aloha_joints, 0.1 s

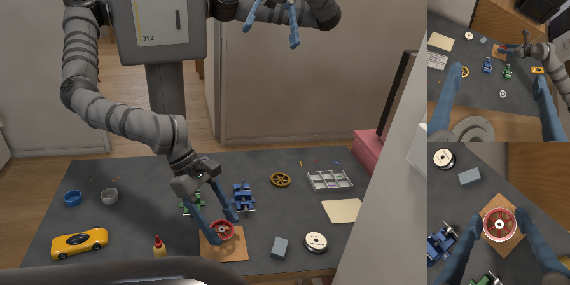R joints 63 7 -62 57 -145 70 -19, 741 40 61, 42 38 -83, 67 -74 0, 59. L joints 57 71 -17 142 -127 102 32, 444 251 400, 68 -33 -65, -13 -93 34, 124. Camera 1188 -90 616, -80 20 -56, 24 97 -1
[0.989, 1.240, -0.302, 2.472, -2.222, 1.779, 0.567, 1.00, 1.096, 0.124, -1.074, 1.003, -2.532, 1.227, -0.337, 0.47]

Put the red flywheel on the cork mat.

[0.986, 1.241, -0.299, 2.472, -2.220, 1.776, 0.567, 1.00, 1.066, 0.106, -1.072, 0.960, -2.535, 1.171, -0.340, 0.37]
